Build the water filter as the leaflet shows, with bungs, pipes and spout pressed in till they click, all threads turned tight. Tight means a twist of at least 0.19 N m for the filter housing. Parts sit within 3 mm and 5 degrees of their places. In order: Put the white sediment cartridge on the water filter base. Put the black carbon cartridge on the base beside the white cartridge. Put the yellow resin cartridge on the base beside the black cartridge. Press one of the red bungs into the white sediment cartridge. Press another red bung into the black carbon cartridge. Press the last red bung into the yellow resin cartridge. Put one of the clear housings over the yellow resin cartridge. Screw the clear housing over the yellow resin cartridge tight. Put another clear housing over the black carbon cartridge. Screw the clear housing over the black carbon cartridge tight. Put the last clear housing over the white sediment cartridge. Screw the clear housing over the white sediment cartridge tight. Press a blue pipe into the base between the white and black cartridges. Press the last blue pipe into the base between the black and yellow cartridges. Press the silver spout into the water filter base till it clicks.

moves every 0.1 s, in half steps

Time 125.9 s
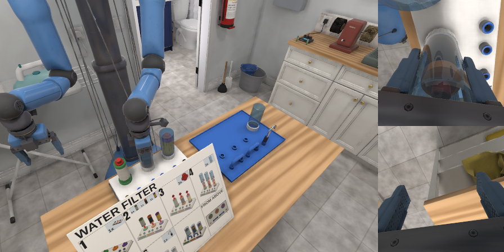C544 R376648365500600500588500547094e372611442 L463657374500600500532500405057e466603454

L502500501500602500500
L502500501500600500500
L502500501500600500500
L502500501500602500500
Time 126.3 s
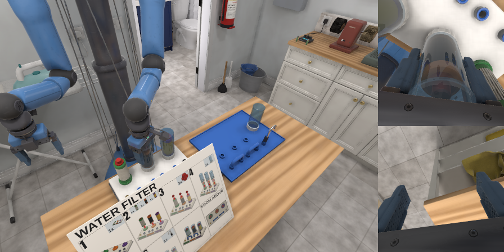C544 R376648365500600500588500547094e372611442 L463657374500600500448500415057e466604454

L502500501500602500500
L502500501500600500500
L502500501500594500510
L502500501500558500509
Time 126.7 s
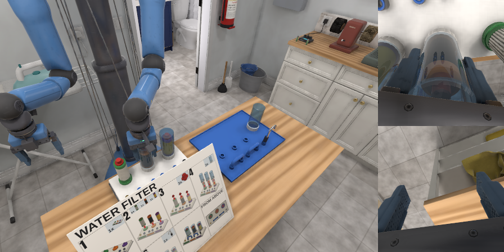C544 R376648365500600500588500547094e372611442 L463657375500600500403500475057e466604454

L500498500500518500500
hold
L500500500500500500500
hold
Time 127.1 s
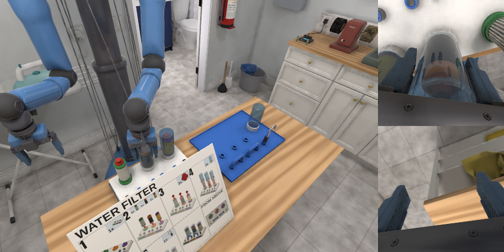C544 R376648365500600500588500547094e372611442 L463657374500600500402500483066e466604454

L500500500500492500500
L500498500500456500500
L500498500500418500500
L500500500500402500500
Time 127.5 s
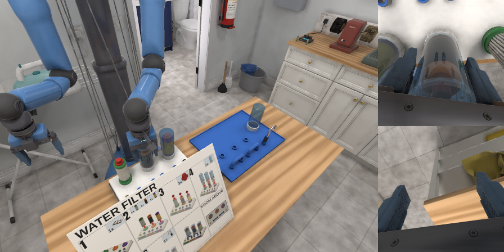C544 R376648365500600500588500547094e372611442 L463657374500600500413500451066e466604454

L499500502500400500500
L499500502500400500500
L500500500500398500500
L500500500500400500500
